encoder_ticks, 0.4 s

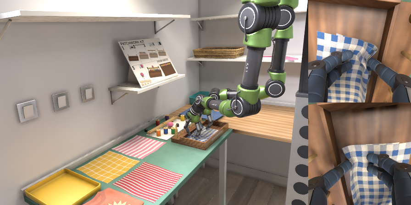R joints -13 -5 91 -12 -48 -161, 488 -143 36, 0 0 -100, -100 1 0, 27, tips 0 -23 146, 12 21 146, -12 20 146. L joints -30 2 84 -24 -52 -141, 489 23 37, 0 0 -100, 100 0 0, 26, tips 0 23 146, 12 -20 147, -12 -20 147. Torso joints 735. Base. Camera -198 1289 670, 59 -76 -28, -80 -60 -6
1896,1995,3083,1910,1502,213,27,0,-23,146,12,21,146,-12,20,146,1703,2073,2999,1773,1454,448,26,0,23,146,12,-20,147,-12,-20,147,735,0,0,2048

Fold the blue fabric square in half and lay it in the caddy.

1896,1994,3090,1911,1496,211,26,0,-23,146,12,20,146,-12,20,146,1703,2071,3005,1775,1450,445,25,0,21,146,12,-20,147,-12,-21,147,735,0,0,2048
